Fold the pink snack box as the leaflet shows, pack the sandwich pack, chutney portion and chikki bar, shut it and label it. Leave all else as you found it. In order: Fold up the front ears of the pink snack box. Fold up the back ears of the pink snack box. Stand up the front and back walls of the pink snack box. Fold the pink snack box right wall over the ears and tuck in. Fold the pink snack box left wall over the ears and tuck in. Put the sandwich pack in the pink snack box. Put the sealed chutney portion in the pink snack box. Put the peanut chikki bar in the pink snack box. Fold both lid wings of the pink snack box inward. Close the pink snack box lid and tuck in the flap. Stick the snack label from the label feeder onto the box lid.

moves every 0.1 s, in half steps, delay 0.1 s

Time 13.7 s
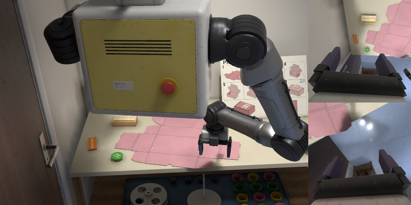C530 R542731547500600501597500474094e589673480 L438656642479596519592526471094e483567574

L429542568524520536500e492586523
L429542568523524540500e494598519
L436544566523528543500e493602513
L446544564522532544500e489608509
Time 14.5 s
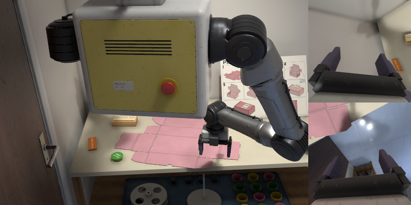C530 R542731547500600501597500474094e589672480 L417674668448560561541580456094e478610577

L521556533514544543500
L536558525513544539500e482596470
L544564514511542538500e483592465
L552568502510542534500e482584464
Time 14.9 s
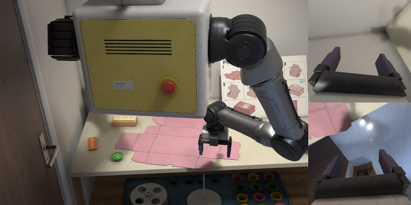C530 R542731547500600500597500474094e589673480 L424687673456539580502590457094e474630570

L555568494508540529500e482574464
L558566488508536524500e482566464
L554562482506532520500e483556465
L550554478505528515500e486546468
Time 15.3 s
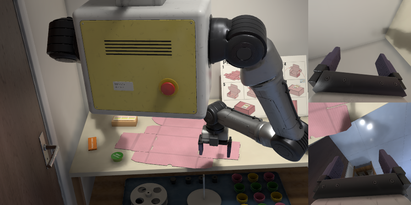C530 R542731547500600500597500474094e589673480 L435700671472528592475590465094e471644563

L542546479503522511500e490538472
L532536480502516510500e492528479
L522524488500512506500
L511512494500506503500
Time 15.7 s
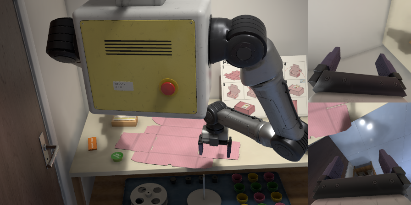C530 R542731546500600500597500474094e589672480 L443708667482525595464588470094e469650558

hold
hold
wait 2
L496498499502502504500
L489494500502506513500
